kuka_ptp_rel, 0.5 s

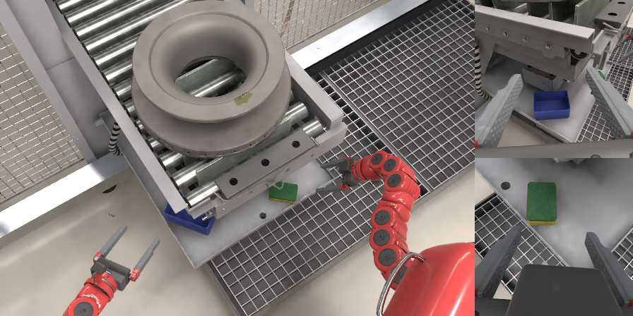R joints 73 6 -28 18 -9 -34 -93, 613 -308 423, 51 45 -73, 67 -74 1, 80. L joints 84 18 -30 13 45 -37 116, 641 288 739, 50 -80 -32, -84 -55 5, 80. Torso joints 481. Camera 178 289 1868, 40 -25 -88, -55 -84 -1

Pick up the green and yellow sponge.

R: PTP_REL {A1 1.13, A2 2.48, A3 1.85, A4 -6.30, A5 4.22, A6 5.52, A7 1.98}
